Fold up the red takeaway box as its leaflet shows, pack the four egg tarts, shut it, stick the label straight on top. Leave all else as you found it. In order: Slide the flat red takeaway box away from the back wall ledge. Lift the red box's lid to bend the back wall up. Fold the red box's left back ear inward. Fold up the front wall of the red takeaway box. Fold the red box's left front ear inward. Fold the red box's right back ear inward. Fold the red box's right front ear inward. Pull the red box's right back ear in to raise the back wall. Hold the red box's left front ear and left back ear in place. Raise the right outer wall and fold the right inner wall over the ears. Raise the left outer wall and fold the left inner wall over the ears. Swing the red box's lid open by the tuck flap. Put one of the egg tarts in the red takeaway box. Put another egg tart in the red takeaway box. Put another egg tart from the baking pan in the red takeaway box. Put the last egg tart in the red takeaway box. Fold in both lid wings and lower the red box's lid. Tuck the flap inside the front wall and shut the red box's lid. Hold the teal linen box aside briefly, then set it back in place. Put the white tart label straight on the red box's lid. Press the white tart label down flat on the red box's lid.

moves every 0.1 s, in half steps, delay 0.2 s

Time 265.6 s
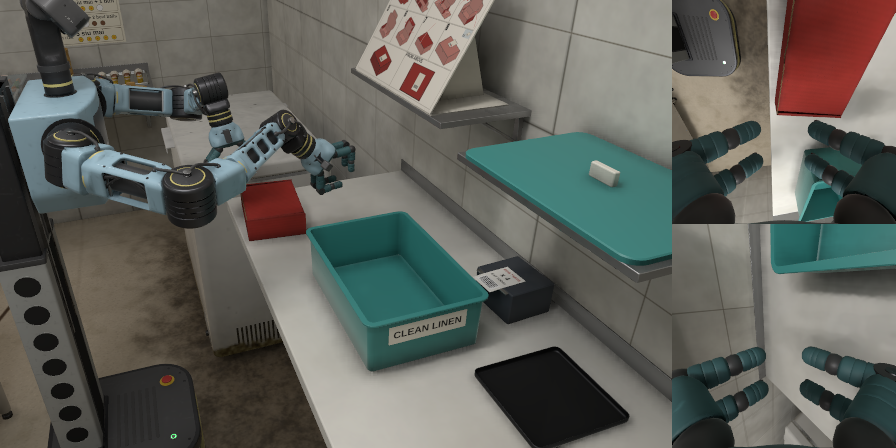C529 R504640565567567531439574472030t519477609i519523609m481523609r481477609e432610480 L435644573521597486591486539041t518529613i519472613m481471613r481529613e390617642

hold
hold
hold
hold
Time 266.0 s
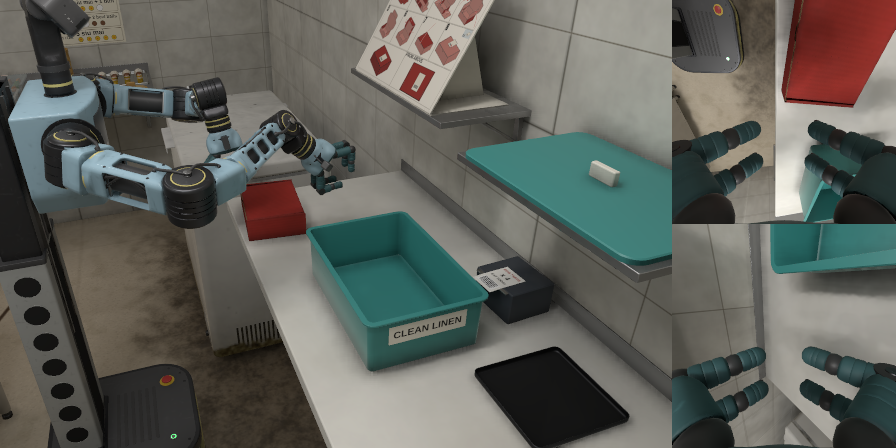C529 R504640565568567531439574472030t519477609i519523609m481523609r481477609e432610480 L435644568520597486591486539041t518529613i519472613m481471613r481529613e391617639

hold
hold
R497496503
R497496505
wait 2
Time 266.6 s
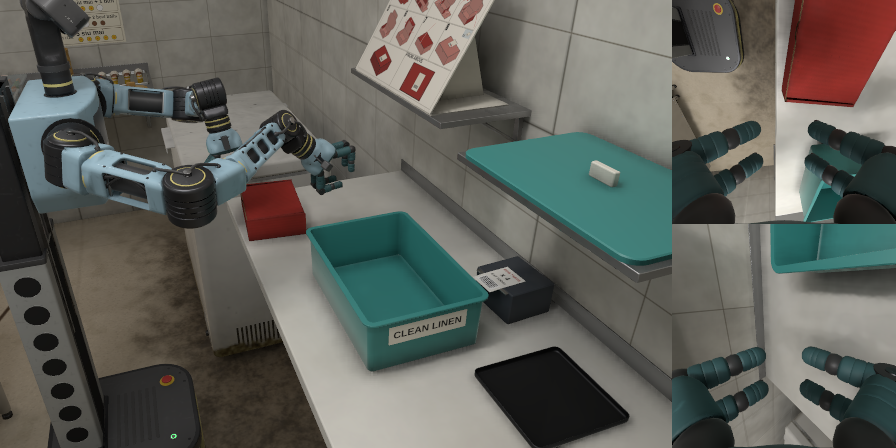C529 R504639565567567531439574472030t519477609i519523609m481523609r481477609e432610480 L435644568520597486591486538041t518529613i519472613m481471613r481529613e391617639

hold
hold
B501498501
B503492501
B506484501
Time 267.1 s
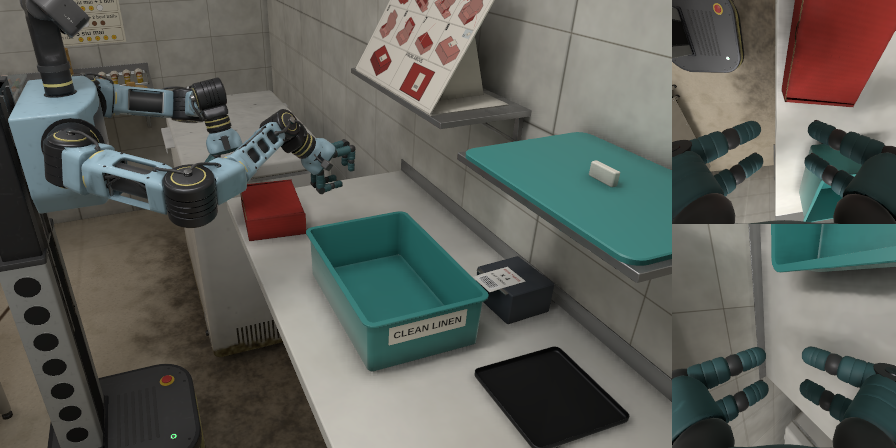C529 R504639565568567531439574472030t519477609i519523609m481523609r481477609e433610480 L435644568520597486591486539041t518529613i519472613m481471613r481529613e391617639

B509475500
B511466500
B514458501
B516452501
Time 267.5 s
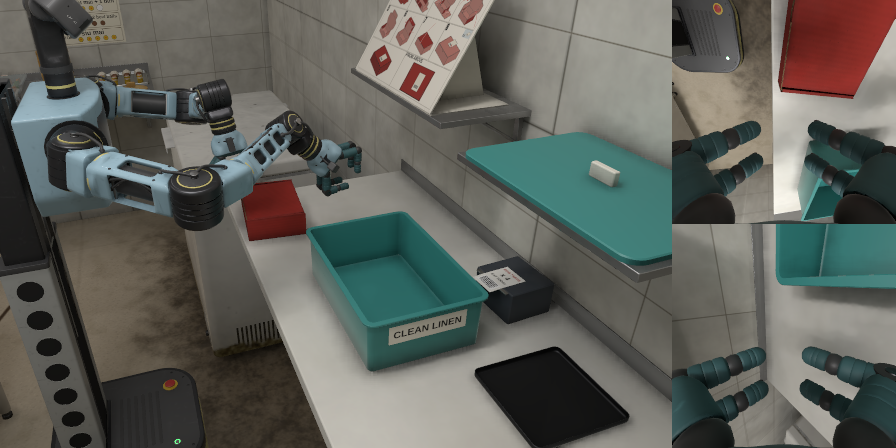C529 R511639558568567531439574472030t519477609i519523609m481523609r481477609e439610473 L442644561520597486591486539041t518529613i519472613m481471613r481529613e397617631

B518447501
B520443501
B521439501
B522437501
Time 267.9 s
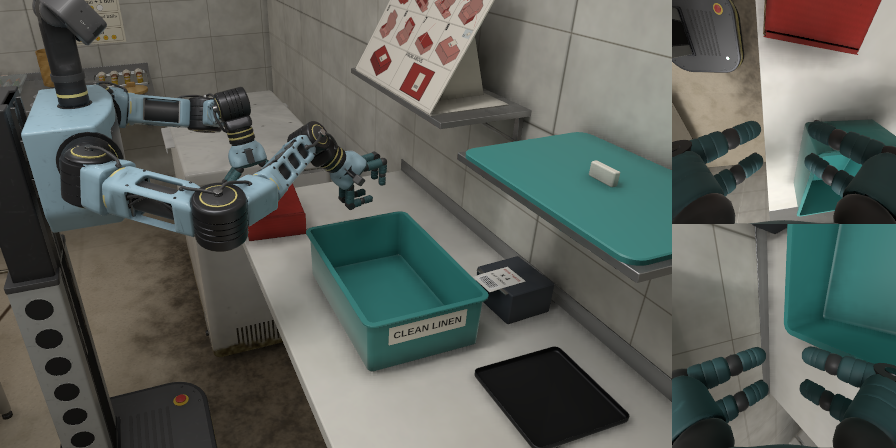C529 R526639540567567531439574472030t519477609i519523609m481523609r481477609e455610455 L457644542520597486591486539041t518529613i519472613m481471613r481529613e412617613

B522437501
B522438501
B521440501
B519443501
